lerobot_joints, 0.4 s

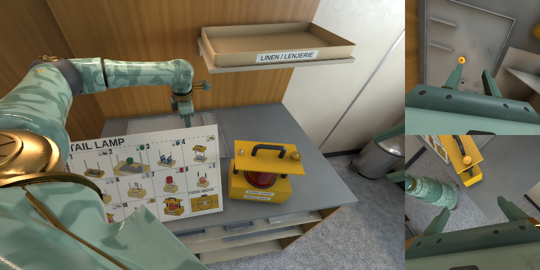R joints 90 24 -80 55 -102 107 70, 572 -122 289, -16 47 -87, 95 31 0, 110. L joints 78 68 -87 95 103 -88 15, 475 425 160, 13 5 -99, -63 -77 -12, 46. Torso joints 412. Base. Head 39 46. Camera 105 51 620, 54 44 -72, 63 -78 0
{"right_j1.pos": 90.4, "right_j2.pos": 23.9, "right_j3.pos": -80.1, "right_j4.pos": 55.1, "right_j5.pos": -102.4, "right_j6.pos": 106.9, "right_j7.pos": 69.5, "right_grip.pos": 100, "left_j1.pos": 78.1, "left_j2.pos": 67.9, "left_j3.pos": -86.7, "left_j4.pos": 95.1, "left_j5.pos": 102.6, "left_j6.pos": -88.2, "left_j7.pos": 15.3, "left_grip.pos": 42, "t1.pos": 411.7, "forward.pos": 0.0, "left.pos": 0.0, "turn_left.pos": 0.0, "pan.pos": 39.0, "tilt.pos": 46.0}

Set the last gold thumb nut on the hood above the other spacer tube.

{"right_j1.pos": 90.4, "right_j2.pos": 23.9, "right_j3.pos": -80.1, "right_j4.pos": 55.2, "right_j5.pos": -102.4, "right_j6.pos": 106.9, "right_j7.pos": 69.5, "right_grip.pos": 100, "left_j1.pos": 72.0, "left_j2.pos": 59.8, "left_j3.pos": -87.3, "left_j4.pos": 70.5, "left_j5.pos": 108.1, "left_j6.pos": -83.6, "left_j7.pos": 20.4, "left_grip.pos": 42, "t1.pos": 411.7, "forward.pos": -0.1, "left.pos": 0.0, "turn_left.pos": 0.0, "pan.pos": 38.9, "tilt.pos": 46.0}
